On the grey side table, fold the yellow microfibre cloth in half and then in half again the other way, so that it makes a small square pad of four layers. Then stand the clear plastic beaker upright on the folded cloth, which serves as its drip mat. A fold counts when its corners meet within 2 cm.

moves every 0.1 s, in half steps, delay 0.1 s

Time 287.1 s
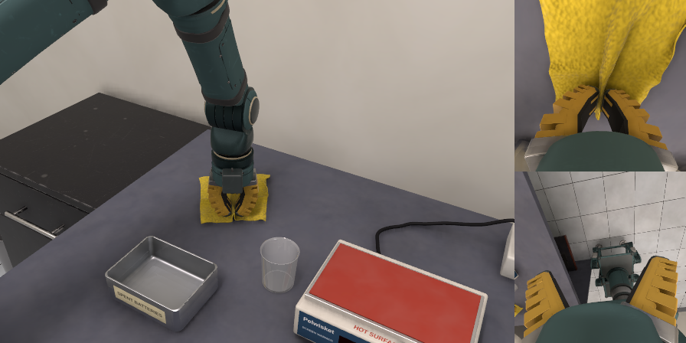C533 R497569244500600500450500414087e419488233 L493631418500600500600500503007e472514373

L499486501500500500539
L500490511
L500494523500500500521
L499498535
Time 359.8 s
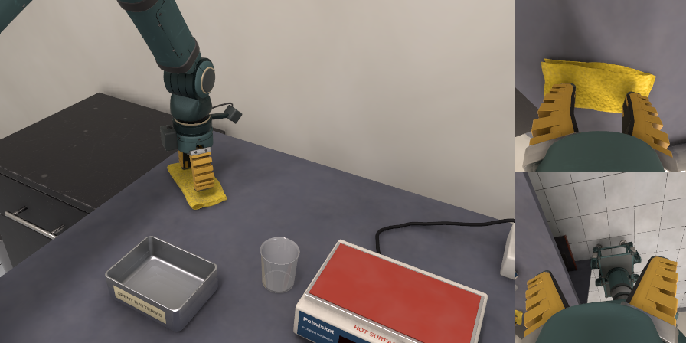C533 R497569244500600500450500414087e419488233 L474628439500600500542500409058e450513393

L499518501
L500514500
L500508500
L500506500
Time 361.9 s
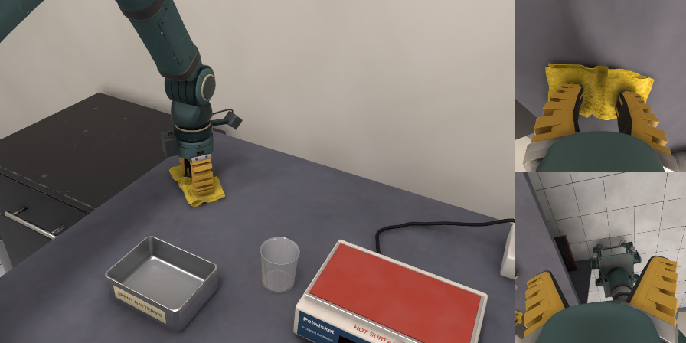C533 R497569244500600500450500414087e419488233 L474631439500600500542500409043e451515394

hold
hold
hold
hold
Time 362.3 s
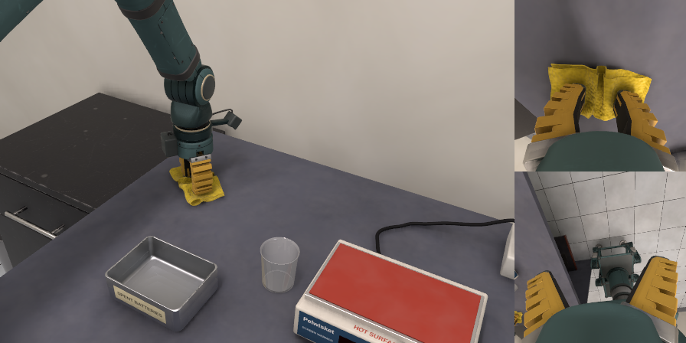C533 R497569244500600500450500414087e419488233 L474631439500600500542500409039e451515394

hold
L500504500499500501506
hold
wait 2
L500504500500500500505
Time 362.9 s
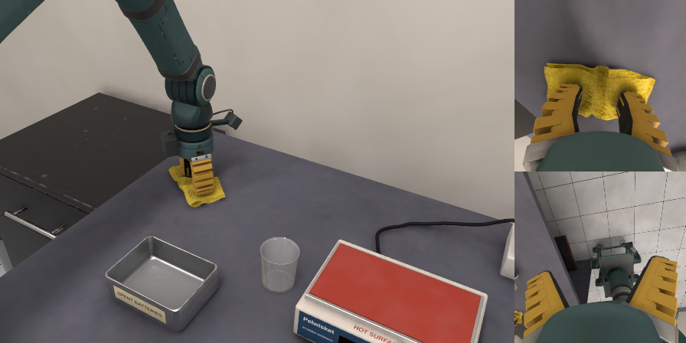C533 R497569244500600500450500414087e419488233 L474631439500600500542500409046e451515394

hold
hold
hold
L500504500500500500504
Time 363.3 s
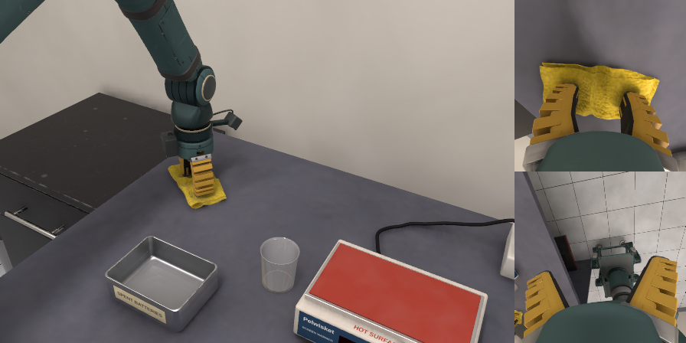C533 R497569244500600500450500414087e419488233 L474631439500600500542500409053e451515394

hold
hold
hold
L500500500
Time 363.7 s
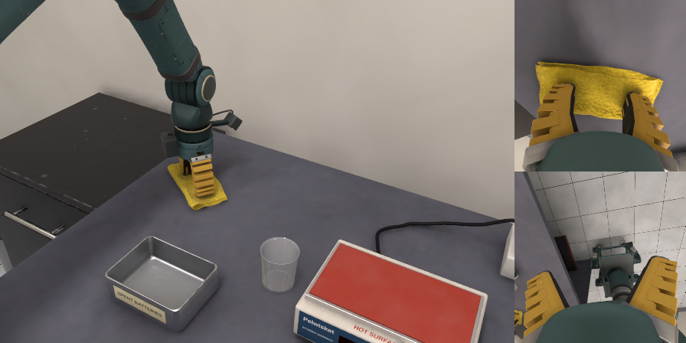C533 R497569244500600500450500414087e419488233 L474631439500600500542500409058e451515394

L500492500
L500486503500500500490
L501484504500500500481
L503490508500500500469
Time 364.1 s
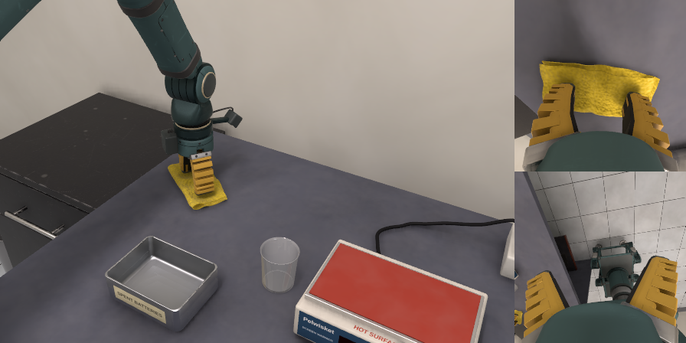C533 R497569244500600500450500414087e419488233 L474630439500600500542500409058e451514393

L506496508
L504502507
L501506504
L499510501
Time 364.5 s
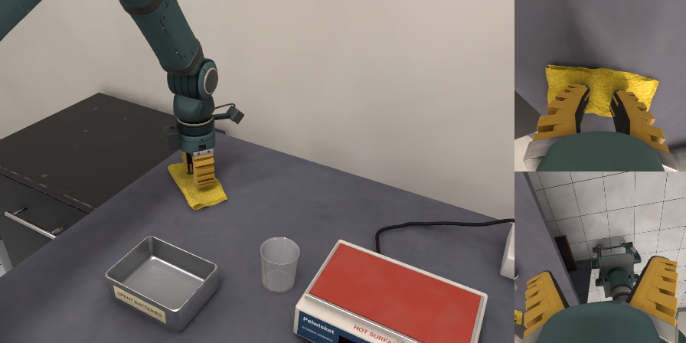C533 R497569244500600500450500414087e419488233 L475629441500600500542500409029e451515394

L500510500
L501508499
L501506499
L500506500
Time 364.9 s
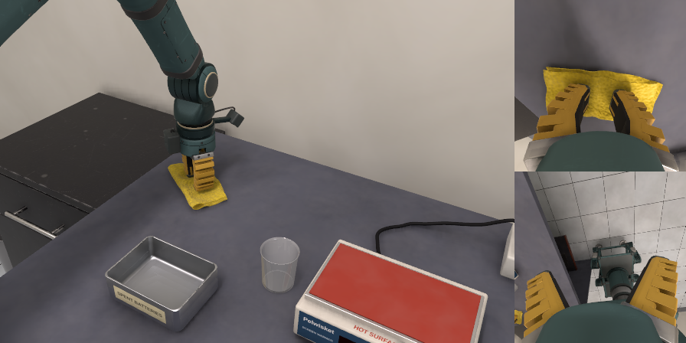C533 R497569244500600500450500414087e419488233 L475631441500600500542500409029e451516394

hold
L500504500500500500493
hold
L499504499500500500492
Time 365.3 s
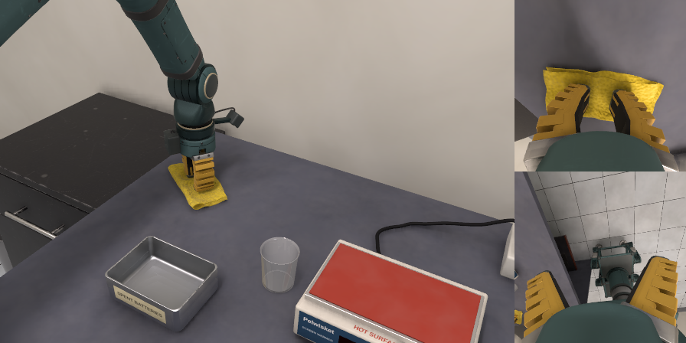C533 R497569244500600500450500414087e419488233 L475631441500600500542500409029e451516394

hold
L500502500
hold
L500504500500500500494
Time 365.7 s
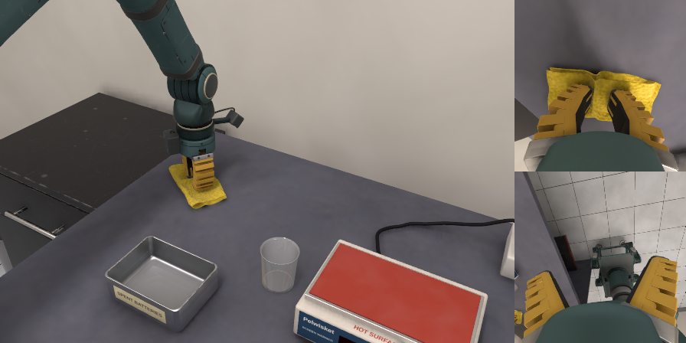C533 R497569244500600500450500414087e419488233 L475631441500600500542500409023e451516394

hold
hold
hold
L500502500500500500493
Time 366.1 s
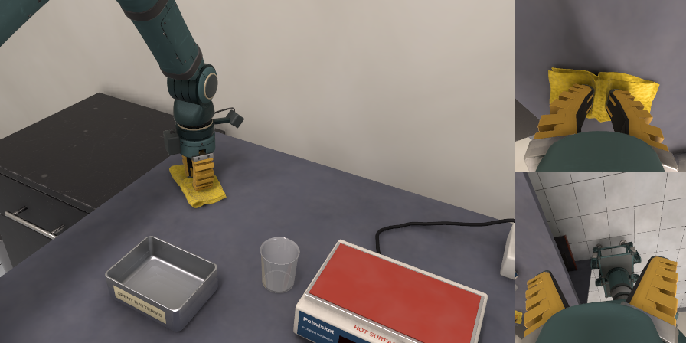C533 R497569244500600500450500414087e419488233 L475631441500600500542500409019e451516394

hold
hold
hold
L500504500500500500493
hold
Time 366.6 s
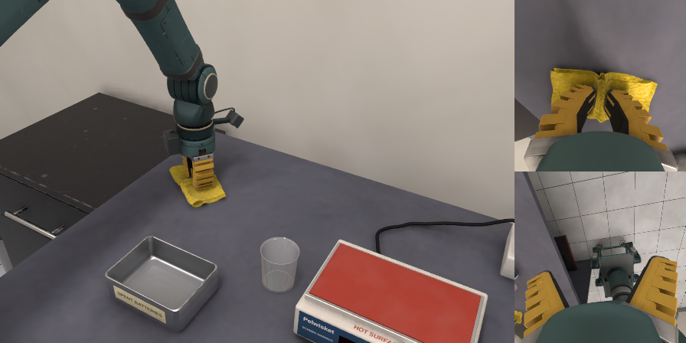C533 R497569244500600500450500414087e419488233 L475631441500600500542500409010e451516394

L500502500500500500497
hold
L500502500500500500505
hold
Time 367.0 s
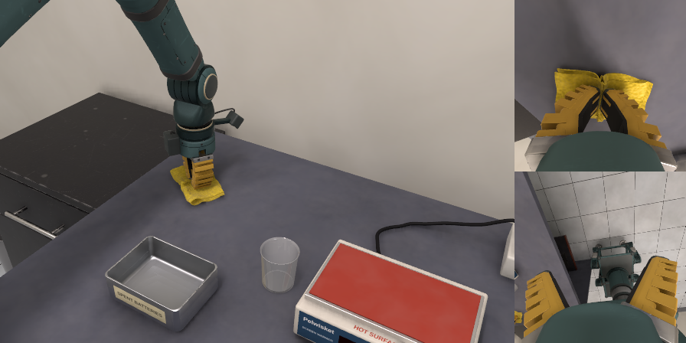C533 R497569244500600500450500414087e419488233 L475631441500600500542500409003e451516394

hold
hold
hold
hold
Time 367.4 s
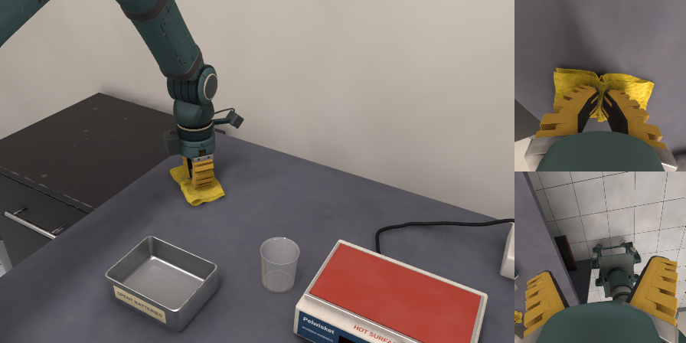C533 R497569244500600500450500414087e419488233 L475631441500600500542500409006e451516394

hold
L500496500500500500510
L500490500500500500527
L500488500
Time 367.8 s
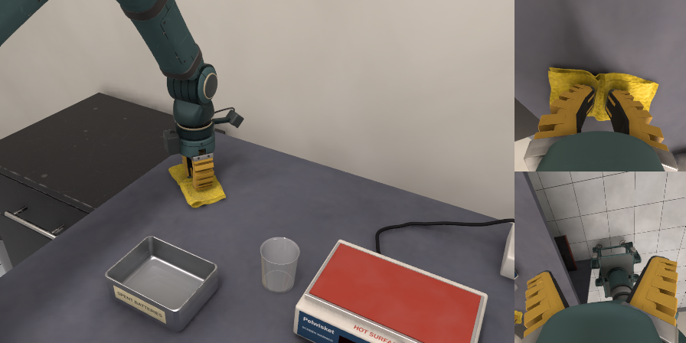C533 R497569244500600500450500414087e419488233 L475630441500600500542500409034e451515394

L500488500500500500514
L499492496
L497498494
L496502493
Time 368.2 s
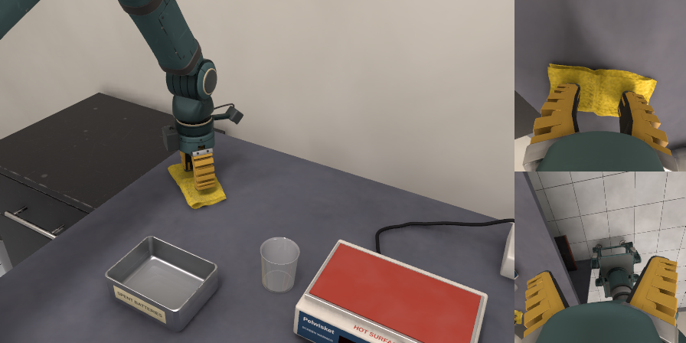C533 R497569244500600500450500414087e419488233 L475629440500600500542500409050e451514393

L496506493
L497508494
L500510497
L500510500
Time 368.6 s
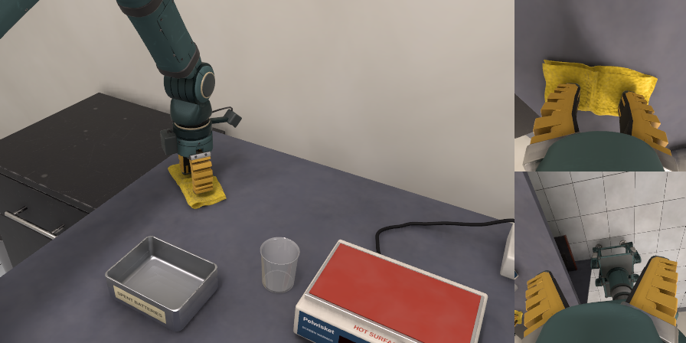C533 R497569244500600500450500414087e419488233 L474630439500600500542500409050e451514393

L500508500
L500504500
L500502500500500500493
hold
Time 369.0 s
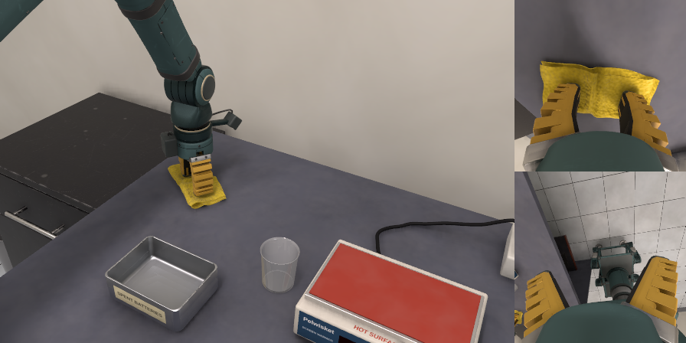C533 R497569244500600500450500414087e419488233 L474631439500600500542500409050e451515394

hold
hold
L500504500500500500494
hold
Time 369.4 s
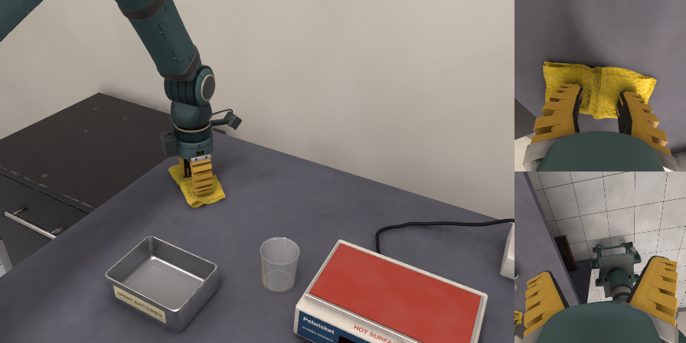C533 R497569244500600500450500414087e419488233 L474631439500600500542500409040e451515394

L500502500499500501493
hold
L500504500500500500500
hold
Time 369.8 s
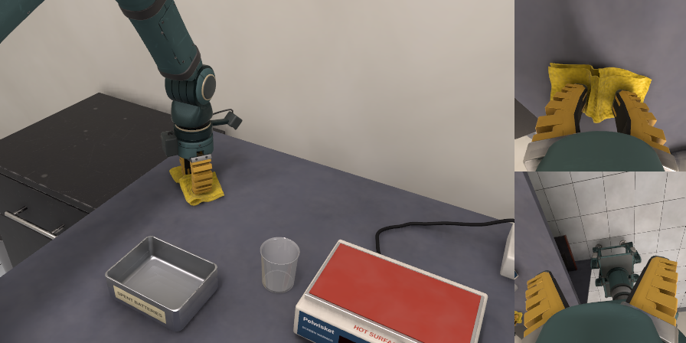C533 R497569244500600500450500414087e419488233 L474631439500600500542500409035e451515394

hold
L500502500500500500496
L500502500500500500509
hold
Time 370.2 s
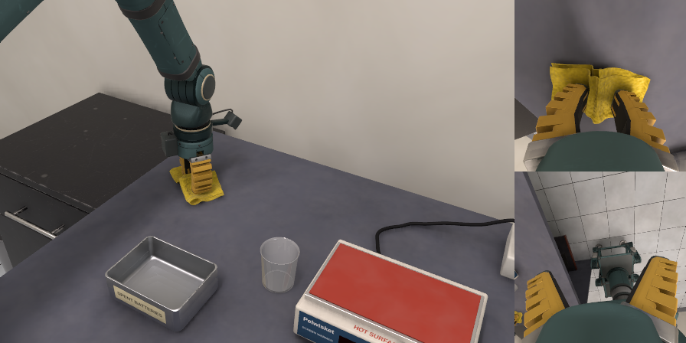C533 R497569244500600500450500414087e419488233 L474631439500600500542500409033e451515394

L500502500500500500496
hold
hold
hold
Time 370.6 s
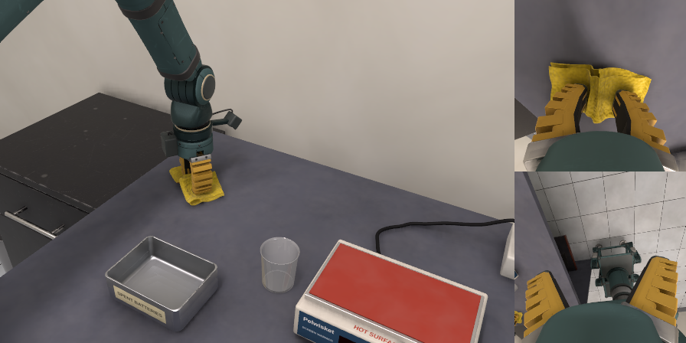C533 R497569244500600500450500414087e419488233 L474631439500600500542500409035e451515394

L500504500500500500493
hold
L499502499500500500494
hold
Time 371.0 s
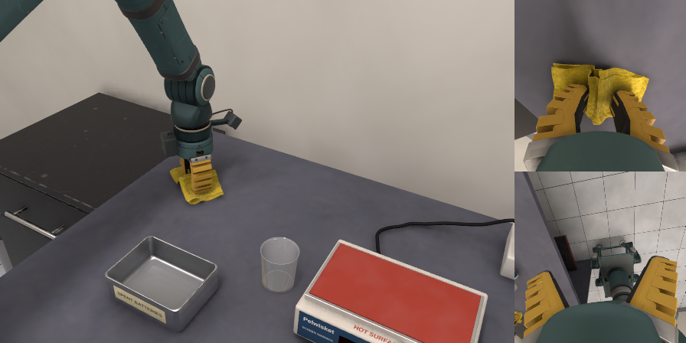C533 R497569244500600500450500414087e419488233 L474631439500600500542500409027e451515394

hold
L500502500500500500494
hold
hold
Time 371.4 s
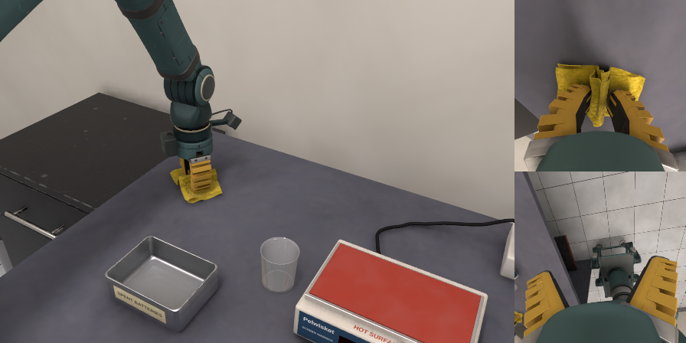C533 R497569244500600500450500414087e419488233 L474631439500600500542500409022e451515394

hold
L500502500499500501494
hold
L500502500500500500500
hold
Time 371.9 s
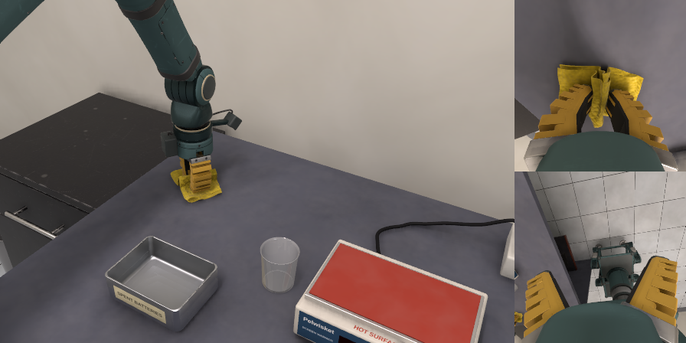C533 R497569244500600500450500414087e419488233 L474631439500600500542500409018e451515394

L500502500500500500494
hold
hold
hold
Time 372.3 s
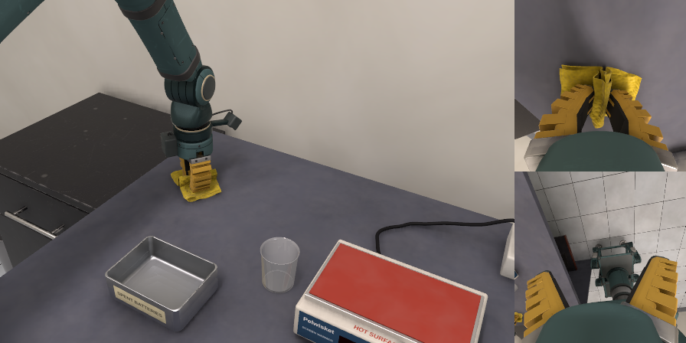C533 R497569244500600500450500414087e419488233 L474631439500600500542500409014e451515394

L500504500500500500493
hold
hold
hold
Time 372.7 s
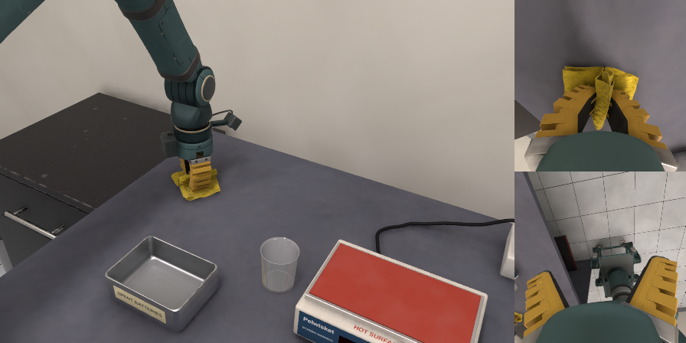C533 R497569244500600500450500414087e419488233 L474631439500600500542500409006e451515394

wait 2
L501498501
L500494500
L500490500
L500486500
L501482501
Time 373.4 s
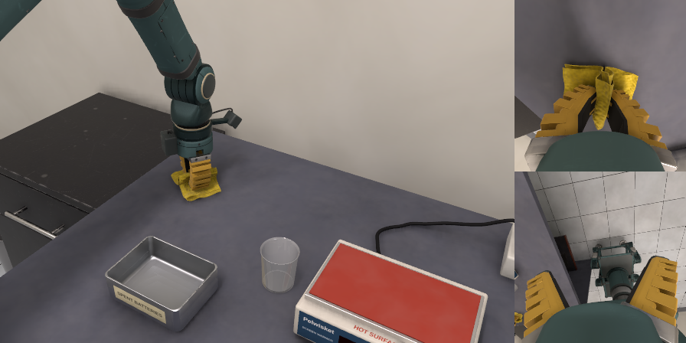C533 R497569244500600500450500414087e419488233 L474630439500600500542500409006e451514393

L501482501
L500488500
hold
hold
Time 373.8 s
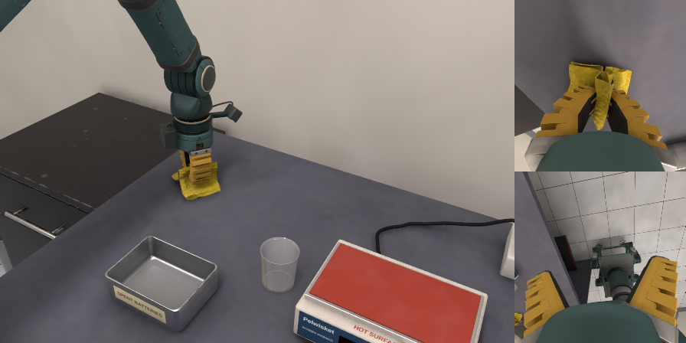C533 R497569244500600500450500414087e419488233 L474627439500600500542500409006e450512392

hold
L500484500
L500466500
L500454500
L501454499
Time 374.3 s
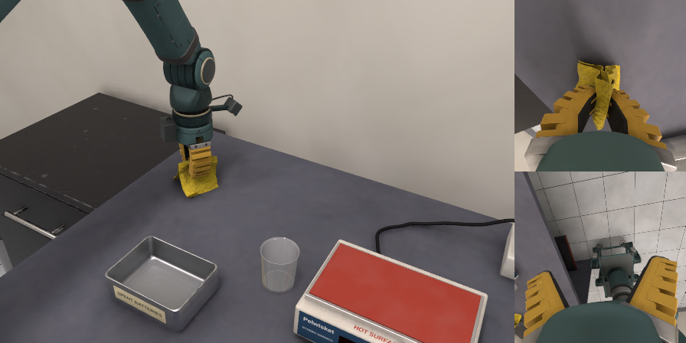C533 R497569244500600500450500414087e419488233 L474621439500600500542500409006e449508390

L507458493494498497500
L513466484489496492500
L518480473477490483500
L527490462469486478500
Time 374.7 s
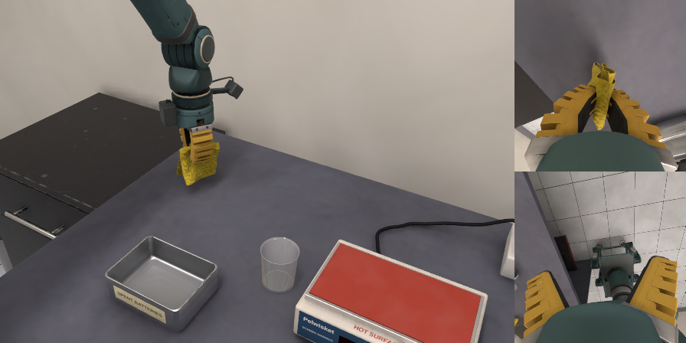C533 R497569244500600500450500414087e419488233 L476614436506599492545490411006e446504389

L532498459465484476500
L535500456462484473500e472516528
L532502456462486473500e470520530
L532500456462484473500
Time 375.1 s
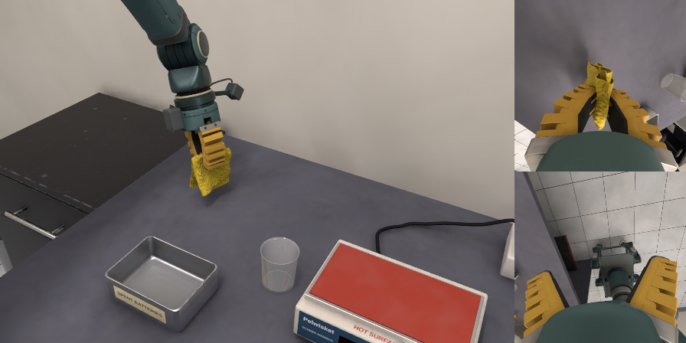C533 R497569244500600500450500414087e419488233 L483614427526591469550459423006e440507394

L535500456463484475500
L534502455463484475500
L532502456465484473500
L531500457465484473500
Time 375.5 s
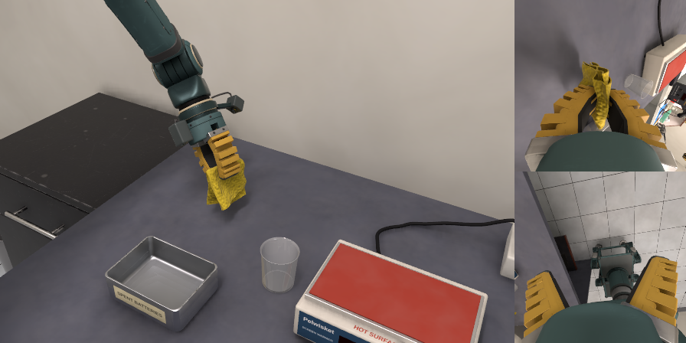C533 R497569244500600500450500414087e419488233 L491614417547574451547432443006e436512399

L528500463469488478500
L521500470474490483500
L513500484484494490500
hold
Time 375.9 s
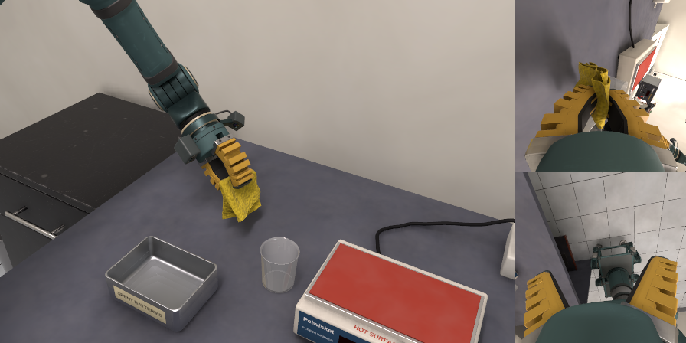C533 R497569244500600500450500414087e419488233 L495614412559558443542418460006e434517403

hold
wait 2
L490516507
L482530516
L476538524
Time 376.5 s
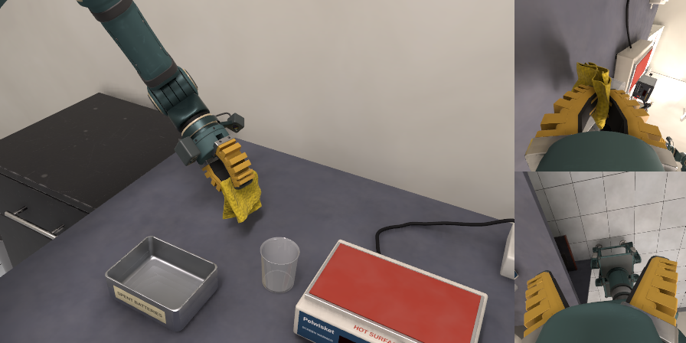C533 R497569244500600500450500414087e419488233 L494616412559557443541418460006e434519404

L475536526
L473532527
L470528527
L469524528
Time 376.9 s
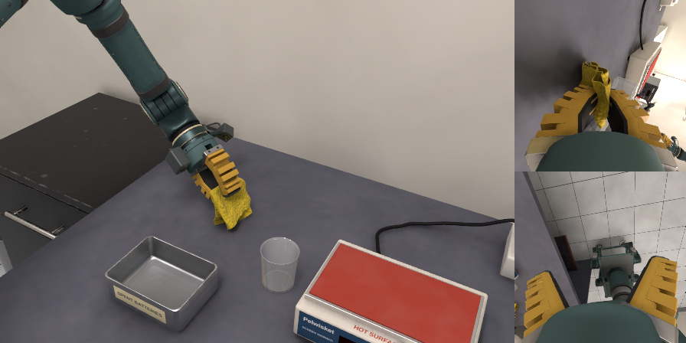C533 R497569244500600500450500414087e419488233 L489623418559557443541418460006e432526408

L470520530
L472516528
L473512527
L483506517
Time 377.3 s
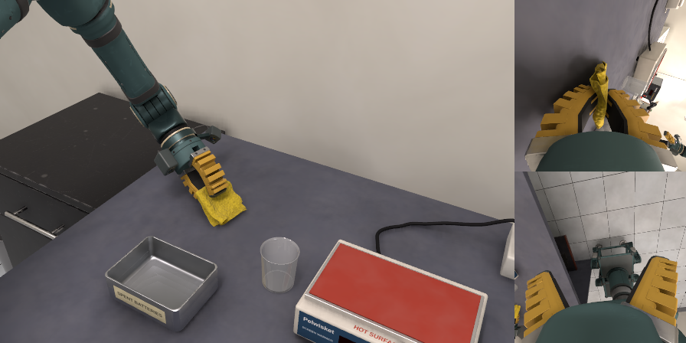C533 R497569244500600500450500414087e419488233 L483627423559557443541418460006e430529410

hold
hold
hold
hold
L500496500501500499518
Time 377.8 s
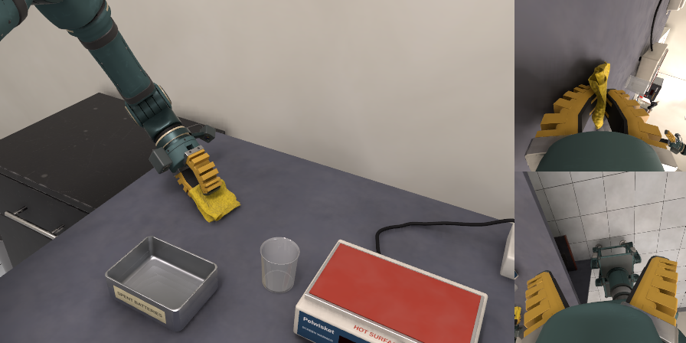C533 R497569244500600500450500414087e419488233 L481627425559557443541418460006e429531410

L500492500
L499490501
L494490506501500501514
L483492514503500506500
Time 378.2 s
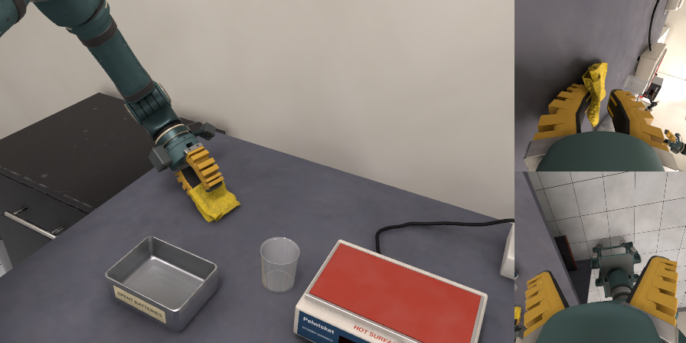C533 R497569244500600500450500414087e419488233 L481626425559557443541418460028e428529410

L476492521506500508505
L475484526513500513500
L477474523517500517507
L487460513526500525500
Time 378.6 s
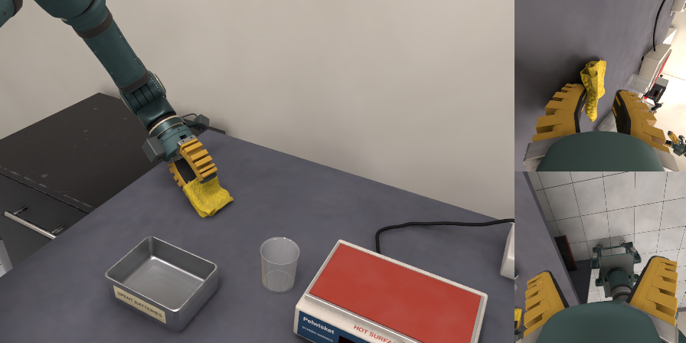C533 R497569244500600500450500414087e419488233 L476623430555565448547424455042e429523407

L497450503531500531509
L503450492536500538500
L503460483538500541514
L503478477538502541500
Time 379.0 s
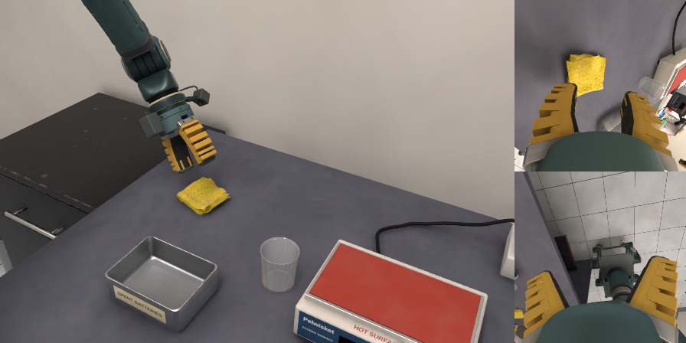C533 R497569244500600500450500414087e419488233 L475614430537586465562449440061e436506395

L501492473537502539512
L503500472537500537500
L501504473533500532505
L501504479524500524500
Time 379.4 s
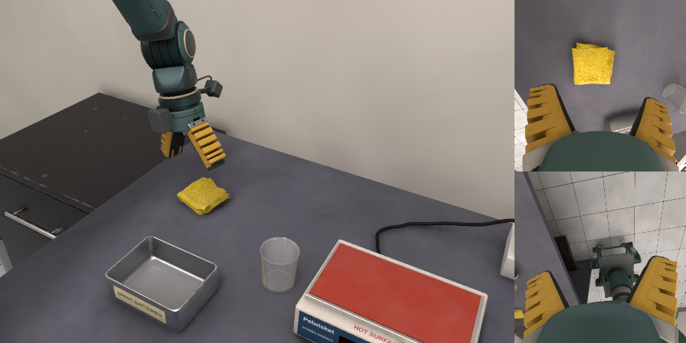C533 R497569244500600500450500414087e419488233 L475612424511599490571485431085e445497383

L500504486517500517500
L500502492510500510500
hold
hold
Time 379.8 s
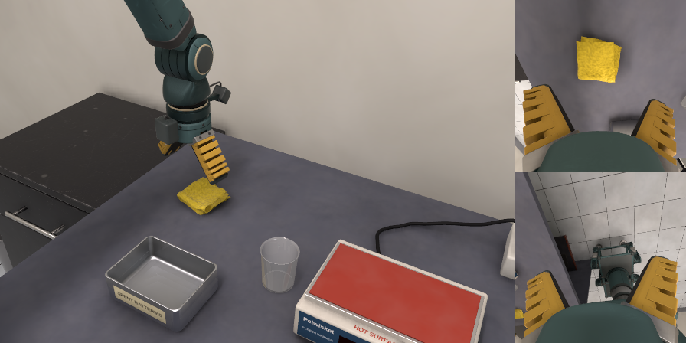C533 R497569244500600500450500414087e419488233 L476612422501600500572500431087e448496379

hold
L511508511501500504490
L524518527503500506469
L540528542506500506500
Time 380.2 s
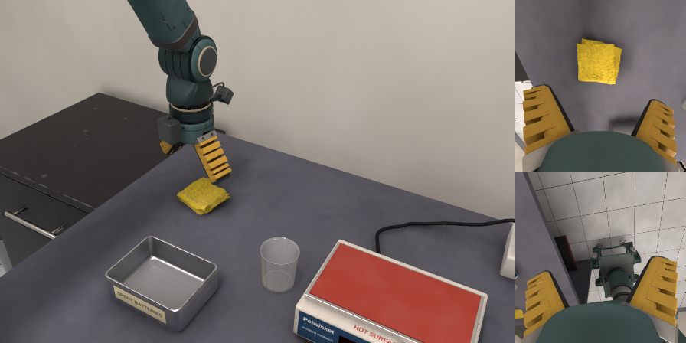C533 R497569244500600500450500414087e419488233 L478614424498600501572502431087e451499380

L546534554507500507460
L543538548506500506471
L530540535504500504500
L516540518504500501500
